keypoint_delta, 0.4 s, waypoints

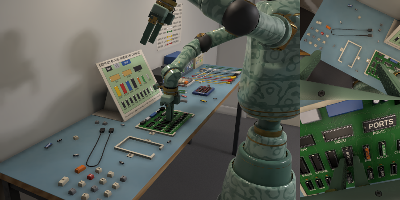R 92 547 1264, -1 100 1, 47 -1 88, 14. L -5 154 1026, -43 90 0, 23 11 97, 110. Base. Camera 574, 0 34 94, 100 0 0

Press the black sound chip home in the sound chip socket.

R500513501508501511495501487 L498501500500500499500500499 B500500500
